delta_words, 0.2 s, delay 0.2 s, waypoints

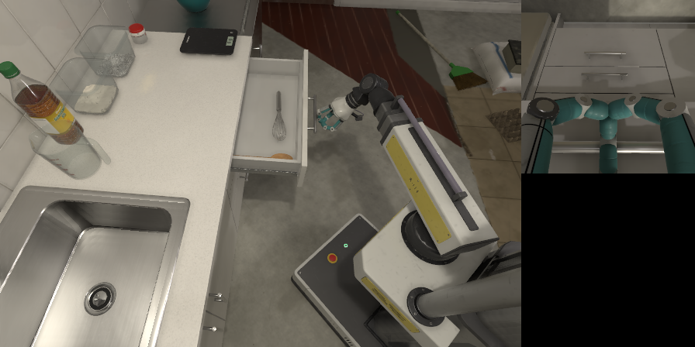R 237 864 752, -57 82 6, -49 -28 -83, 0, tips 0 -8 132, 7 4 133, -6 3 132. Camera 866, -1 86 51, 100 1 0

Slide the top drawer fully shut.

R left 99 up 1 away 10t500502499i496499497m501499498
